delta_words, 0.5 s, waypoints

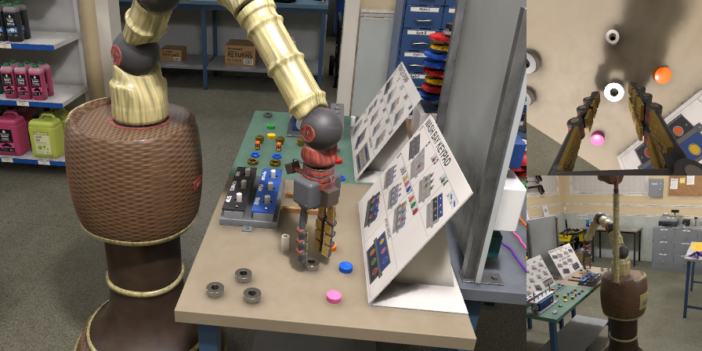R 119 631 950, 0 100 1, 77 0 63, 47. Base. Camera 1498, 1 43 90, 100 -2 0

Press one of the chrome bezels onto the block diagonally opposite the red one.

R down 16 away 1 tipaway 0 close 40
